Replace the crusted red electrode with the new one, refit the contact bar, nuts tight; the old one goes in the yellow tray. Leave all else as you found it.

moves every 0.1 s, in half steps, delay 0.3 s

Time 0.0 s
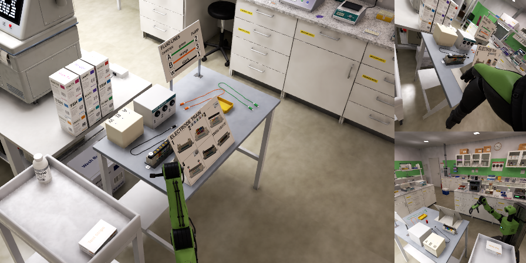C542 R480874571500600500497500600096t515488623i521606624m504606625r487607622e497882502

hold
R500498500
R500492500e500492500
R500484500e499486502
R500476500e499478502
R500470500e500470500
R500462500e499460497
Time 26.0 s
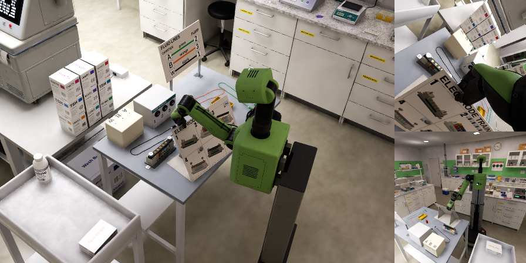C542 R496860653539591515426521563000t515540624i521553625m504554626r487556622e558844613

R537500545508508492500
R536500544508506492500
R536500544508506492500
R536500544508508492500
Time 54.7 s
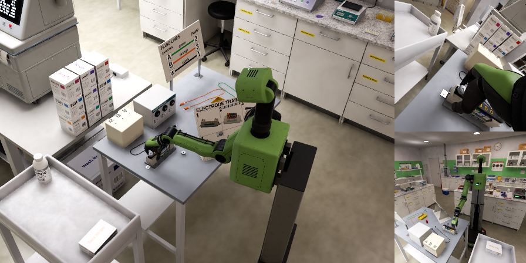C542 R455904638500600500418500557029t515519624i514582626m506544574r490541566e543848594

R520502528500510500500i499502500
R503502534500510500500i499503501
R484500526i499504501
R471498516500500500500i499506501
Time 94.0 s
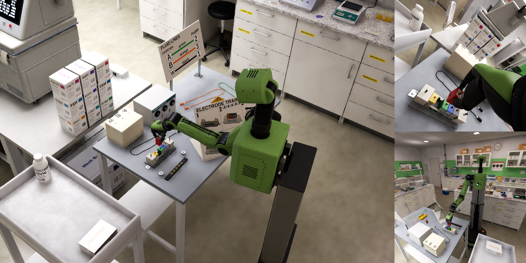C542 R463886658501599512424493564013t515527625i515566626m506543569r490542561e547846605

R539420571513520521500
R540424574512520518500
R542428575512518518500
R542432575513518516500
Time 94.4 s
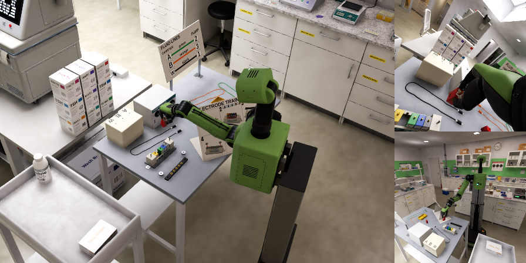C542 R471867674486596523438474574013t515527625i515566626m506543569r490542561e558844614

R542438575512516514500
R532452562509514510500
R523468543506510507500
R512482523
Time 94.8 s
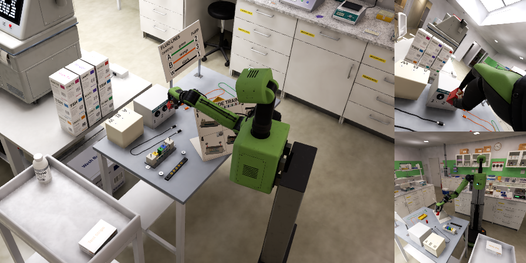C542 R479852690478592533453460579013t515527625i515566626m506543569r490542561e567837625

R506494507502502501500
R502498501
hold
hold
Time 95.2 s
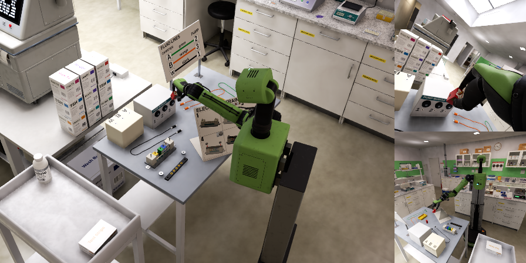C542 R483846699476589538460455580013t515527625i515566626m506543569r490542561e570833630

B500500504
B499500511
B498500520
R499498497 B497500528
R497498497 B496500535
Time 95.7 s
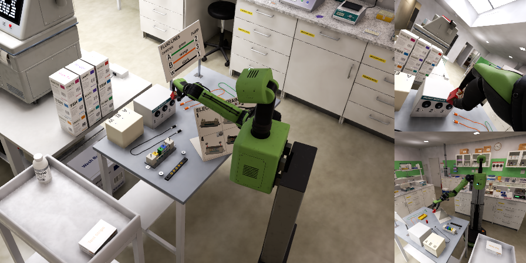C542 R481846697475589538459455579013t515527625i515566626m506543569r490542561e569832630

B495500542
R499500497500500500500 B495500549
B495500555
R498500499 B494500560
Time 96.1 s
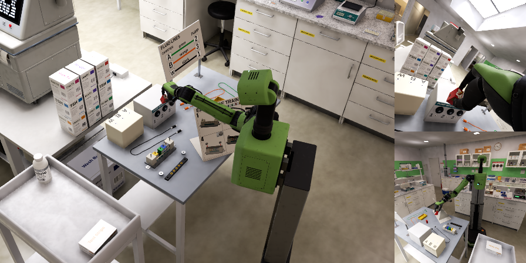C542 R465846686472589535451455575013t515527625i515566626m506543569r490542561e560833628

B493500566
R499498497 B492500571
B492499574
B492499577
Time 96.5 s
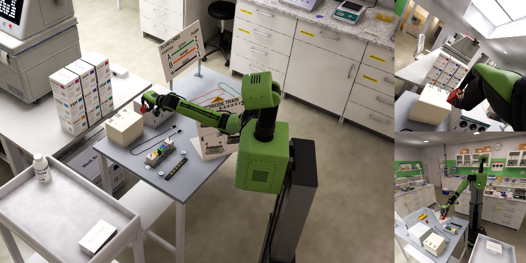C542 R439846662466589529438455564013t515527625i515566626m506543569r490542561e543833623

B492499580
B491499581
B491499582
B492499582
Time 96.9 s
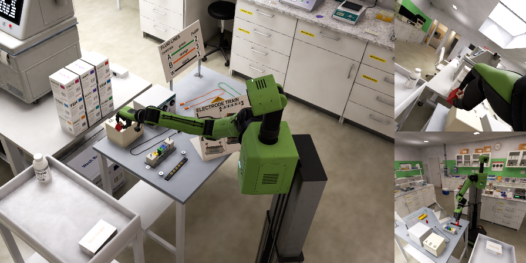C542 R417846631461589521426455551013t515527625i515566626m506543569r490542561e528833615

B492499582
B491499580
B492499578
B492499574
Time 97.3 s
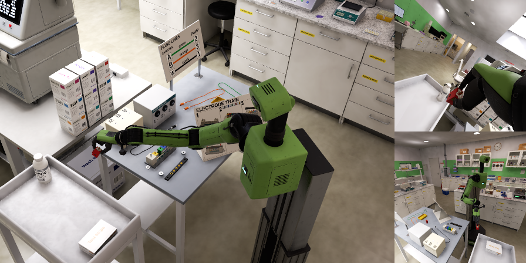C542 R398846587457589511416455530013t515527625i515566626m506543569r490542561e511833599

B493499570
B493499566
B494499562
B494499555
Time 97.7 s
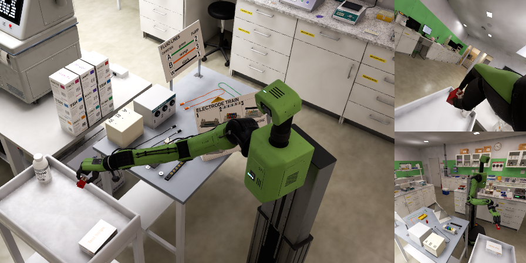C542 R392846543455589500411455510013t515527625i515566626m506543569r490542561e498833580

B495500549
B496500542
R501500503 B496500536
B497500529
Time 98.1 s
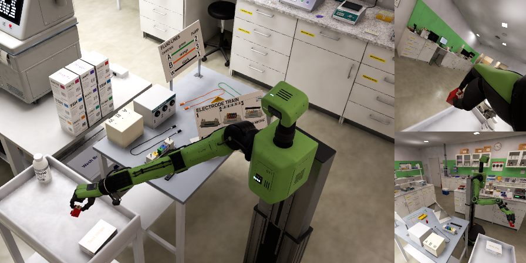C542 R394846505456589491411455492013t515527625i515566626m506543569r490542561e490833561

B498500521
B499500513
R499500502
B497500501
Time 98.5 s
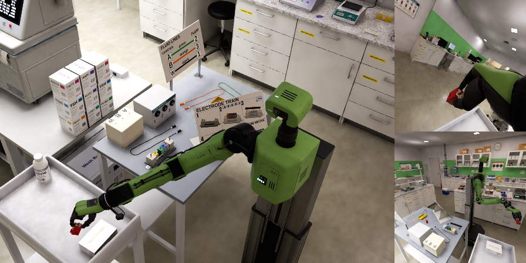C542 R398846489457589488412455484013t515527625i515566626m506543569r490542561e489833554

B492500501
B486500503
B480500505
B475500506
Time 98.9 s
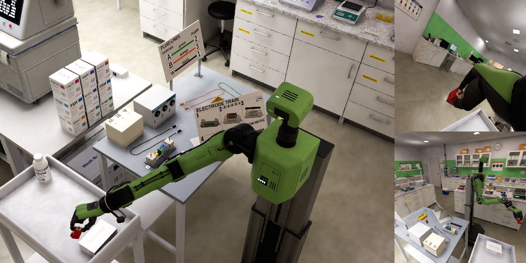C542 R399846487457589487412455483013t515527625i515566626m506543569r490542561e488832552

B469500507
B464500508
B459499510
B454499512
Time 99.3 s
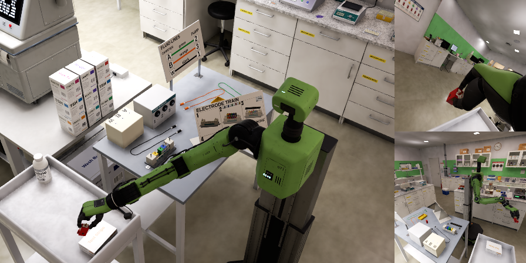C542 R405846491457589486412455482013t515527625i515566626m506543569r490542561e493832557

B450499511
B446499512
B442499514
B439499514
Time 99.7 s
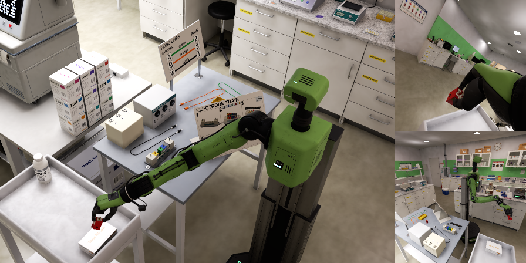C542 R418846499458589485413455478013t515527625i515566626m506543569r490542561e503832568

B436499515
B433499517
B431499517
B429499518
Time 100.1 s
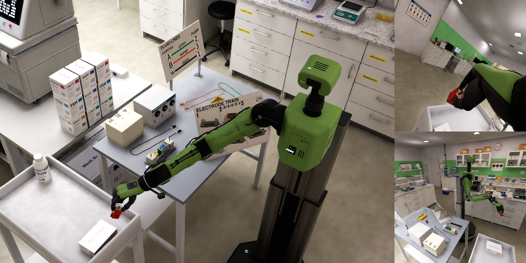C542 R435846513458589483414455475013t515527625i515566626m506543569r490542561e517832584

B428499518
B427499518
B427499518
B428499519
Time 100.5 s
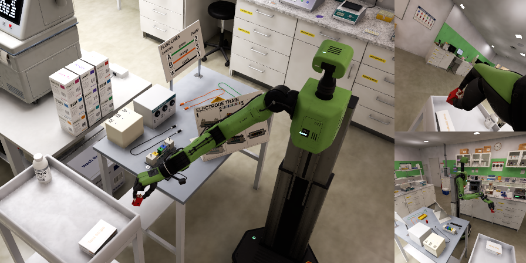C542 R455846529459589481416455470013t515527625i515566626m506543569r490542561e532832604

B428498519
B429498518
B430499516
B433499515
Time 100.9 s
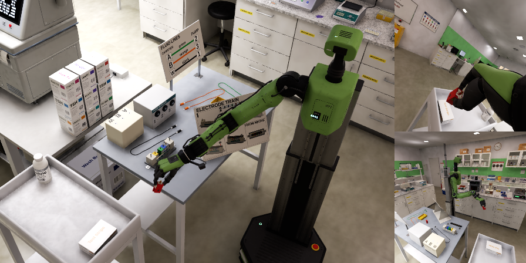C542 R477846549461589478418455465013t515527625i515566626m506543569r490542561e551832632

B435499517
B438499516
B441499515
B444499514
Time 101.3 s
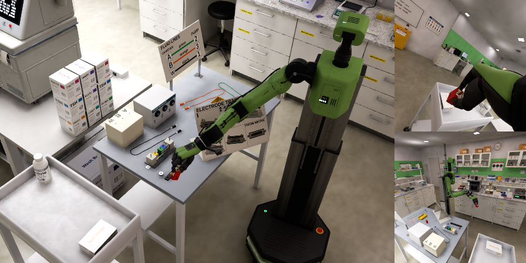C542 R492846565462589476420455461013t515527625i515566626m506543569r490542561e560832648

B448499512
Rt501505499 B453499511
B458499510
B462499509
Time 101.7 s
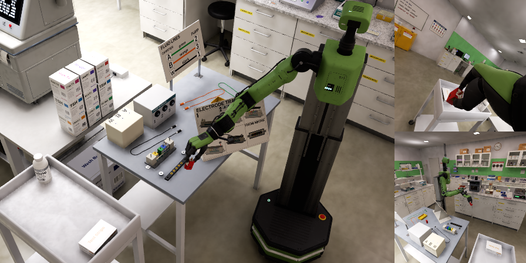C542 R508846582463589474422455457013t515527625i515566626m506543569r490542561e573832672

B467500507
B473500505
B478500505
B484500505
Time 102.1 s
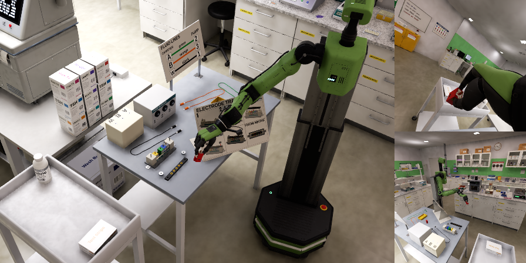C542 R516846593464589473423455455013t515527625i515566626m506543569r490542561e579832685

B490500504
hold
B499500498
B500500489
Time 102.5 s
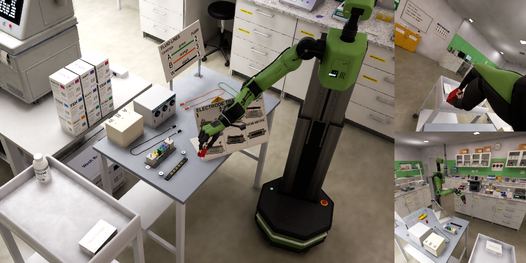C542 R519846599464589473423455454013t515527625i515566626m506543569r490542561e581832690

B500500477
R499498506 B500500466
B500500456
B500500447
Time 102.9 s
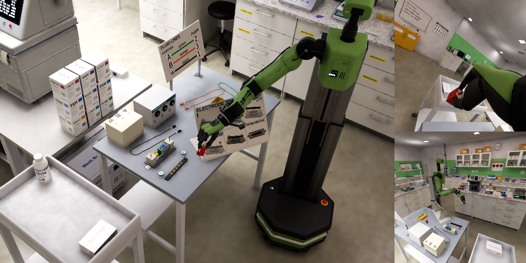C542 R517846602463589474422455456013t515527625i515566626m506543569r490542561e581832692

R500500500 B500500439
B500500433
R501498503 B500500429
R500498504 B499500425
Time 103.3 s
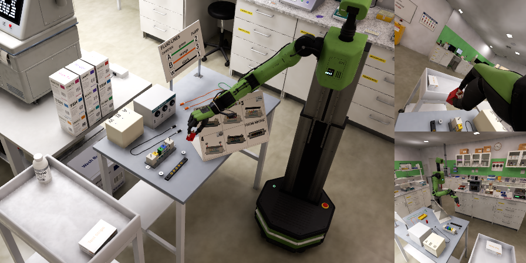C542 R504846629460589479417455467013t515527625i515566626m506543569r490542561e581832707

B499500422
R502498501500500500500 B500500421
B500500423
R501500498 B500500426
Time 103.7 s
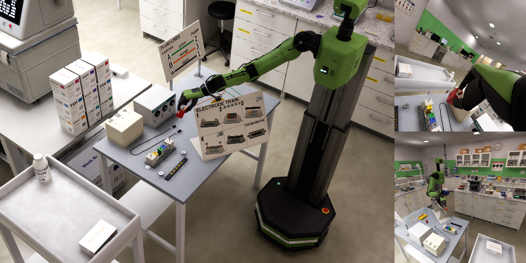C542 R492846672456589489412455487013t515527625i515566626m506543569r490542561e584832730

B500500430
B500500435
R500498500 B499500442
B499500450
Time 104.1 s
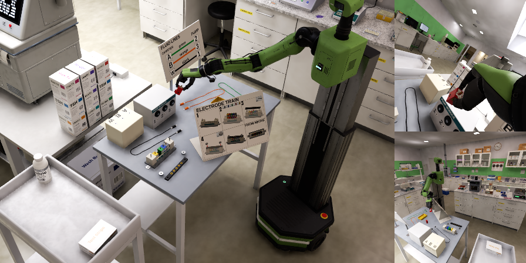C542 R491846723455589501411455510013t515527625i515566626m506543569r490542561e596832759

R501498498 B500500459
R500498496 B500500469
B500500480
B500500490
